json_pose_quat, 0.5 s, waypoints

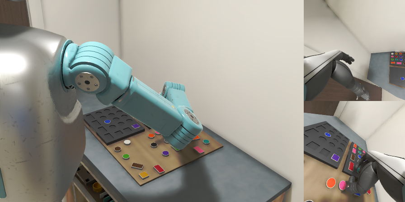R 483 -360 54, 4 2 -100, 90 44 5, 17, tips 17 24 106, 17 69 108, 6 44 74. L 473 -8 598, 0 0 -100, -100 0 0, 96, tips 15 12 123, 21 -106 124, 4 -106 125. Base. Camera -668 -440 830, 86 7 -51, 10 -99 3
{"right": {"position": [0.483, -0.360, 0.054], "rotation": [0.011, 0.528, 0.849, 0.021], "gripper": 0.017, "thumb": [0.017, 0.024, 0.106], "index": [0.017, 0.069, 0.108], "middle": [0.006, 0.044, 0.074]}, "left": {"position": [0.473, -0.008, 0.598], "rotation": [0.001, 0.707, -0.707, 0.000], "gripper": 0.096, "thumb": [0.015, 0.012, 0.123], "index": [0.021, -0.106, 0.124], "middle": [0.004, -0.106, 0.125]}, "base": [0.000, 0.000, 0.000]}

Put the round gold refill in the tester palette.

{"right": {"position": [0.502, -0.508, 0.041], "rotation": [0.004, 0.757, 0.653, 0.006], "gripper": 0.018, "index": [0.016, 0.069, 0.108], "middle": [0.006, 0.044, 0.075]}}
